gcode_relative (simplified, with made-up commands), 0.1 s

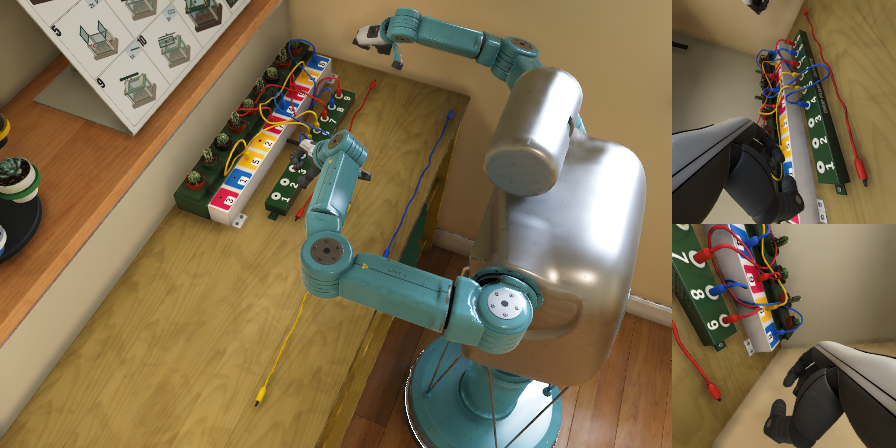R 606 -539 938, 2 -54 -84, 100 3 0, 11, tips 17 28 107, 18 66 108, 6 43 74. L 608 -36 938, 43 33 -84, -61 79 0, 11, tips 17 -28 106, 18 -66 108, 6 -44 74. Base. Camera 155 773 2035, 23 -54 -81, -92 -40 0

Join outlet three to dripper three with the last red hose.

T1 G91 G1 X0.1 Y-0.5 Z-8.6
T2 G91 G1 X0.1 Y0.0 Z-8.4 A0.0 B0.0 C-0.5 S11.7
